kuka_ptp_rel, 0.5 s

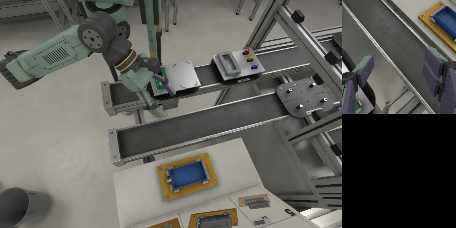R joints 41 94 -51 128 -79 78 20, 578 255 108, 25 64 -73, 95 -32 4, 74. Torso joints 618. Base. Camera 834 279 568, -43 -1 -90, -9 100 4

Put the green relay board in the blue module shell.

PTP_REL {A1 1.07, A2 -9.75, A3 9.82, A4 4.06, A5 21.71, A6 9.14, A7 -21.05}
GRIP(30.8)
